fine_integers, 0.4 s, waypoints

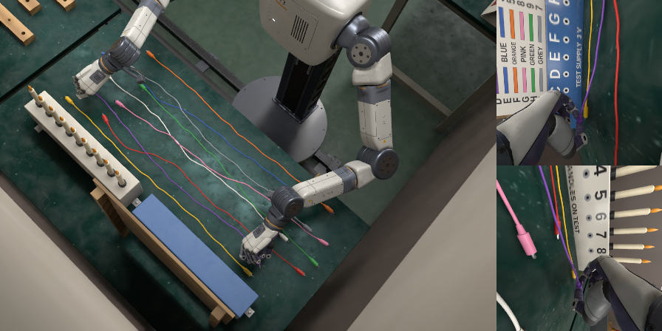R 627 -421 40, 20 -65 -73, 96 27 2, 1, tips 17 35 106, 18 57 108, 7 44 63, -9 41 57, -21 40 52. L 651 387 35, 36 58 -73, -86 52 -2, 1, tips 17 -35 106, 18 -58 108, 7 -44 63, -10 -41 57, -22 -41 51. Base. Camera 933 434 1490, -31 -18 -93, -68 73 9
62697,-42052,4043,15009,19699,-5707,74,1729,3488,10617,1840,5742,10769,654,4383,6326,-942,4078,5684,-2132,4023,5190,65107,38694,3479,-12097,21242,4546,119,1748,-3475,10649,1841,-5752,10759,654,-4436,6308,-967,-4120,5656,-2164,-4120,5131,0,0,0

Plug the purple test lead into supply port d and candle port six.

63224,-39939,6975,12467,22248,-3974,0,1924,4689,10028,2037,4735,10189,653,4455,6298,-1062,4301,5563,-2147,4171,5057,65134,37606,6300,-10085,23272,3097,14,1843,-4574,10051,2049,-4839,10276,655,-4460,6307,-1067,-4320,5556,-2148,-4173,5099,-2,26,-2
